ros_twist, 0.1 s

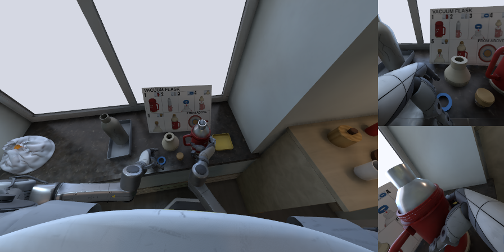R 515 -43 99, 81 39 -44, 43 -90 -1, 94, tips 9 -6 133, 26 106 136, 8 104 136, -10 103 133. L 413 188 49, 25 -47 -85, -88 -48 1, 71, tips 9 9 133, 17 -109 135, 6 -48 87, -11 -44 71. Base. Head 3 54. Camera 125 6 771, 58 3 -81, 5 -100 0

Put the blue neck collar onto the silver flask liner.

right_twist: {linear: {x: 0.000, y: 0.000, z: 0.000}, angular: {x: 0.00, y: 0.00, z: 0.00}}
right_gripper: {position: 0.080}
right_thumb: {thumb_x: 0.000, thumb_y: 0.000, thumb_z: 0.000}
right_index: {index_x: 0.000, index_y: 0.000, index_z: 0.000}
right_middle: {middle_x: 0.000, middle_y: 0.000, middle_z: 0.000}
right_ring: {ring_x: -0.002, ring_y: 0.010, ring_z: -0.007}
left_twist: {linear: {x: 0.000, y: 0.000, z: 0.000}, angular: {x: 0.00, y: 0.00, z: 0.00}}
left_gripper: {position: 0.072}
left_thumb: {thumb_x: 0.000, thumb_y: 0.000, thumb_z: 0.000}
left_index: {index_x: 0.000, index_y: 0.000, index_z: 0.000}
left_middle: {middle_x: -0.003, middle_y: 0.002, middle_z: -0.034}
left_ring: {ring_x: 0.000, ring_y: 0.000, ring_z: 0.000}
cmd_vel: {linear: {x: 0.000, y: 0.000}, angular: {z: 0.00}}
head: {pan: 0.00, tilt: 0.00}
